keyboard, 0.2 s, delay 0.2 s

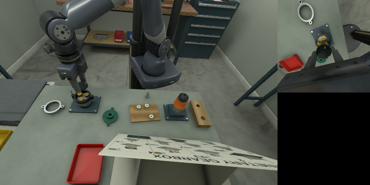R -213 381 365, 1 100 0, 7 0 100, 49. Base. Camera 522, 5 75 66, 100 -7 0

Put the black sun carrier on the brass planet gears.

> a2 f1 x10
